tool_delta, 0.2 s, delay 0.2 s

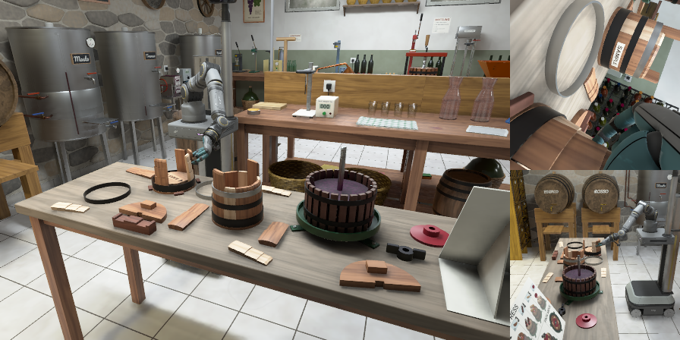R -250 420 1204, -79 47 -38, 44 1 -90, 33, tips 12 7 104, 12 68 105, 5 38 53. Base. Camera 514, 0 36 93, 100 0 0

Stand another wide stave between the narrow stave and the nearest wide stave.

R500500501500500500505t500497500i500503500m500500500 B500500500
